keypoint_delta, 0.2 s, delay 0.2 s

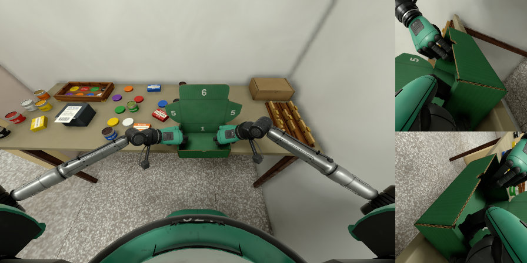R 127 525 343, 12 88 46, -99 15 -2, 20, tips 16 28 124, 23 65 124, 6 62 123, -10 41 59, -21 40 54. L -83 529 344, 14 85 50, -99 16 0, 3, tips 15 -37 123, 20 -55 123, 8 -56 124, -10 -44 56, -22 -42 51. Base. Head 0 49. Camera 1345, 0 80 60, 100 0 0

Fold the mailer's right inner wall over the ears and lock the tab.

R499502501493501499526498500t503530489i499488497m499488496r500501499l500501500 L500509500505500498496501498t506459476i500515493m497518489r500501500l500500500 B500500500 E499500
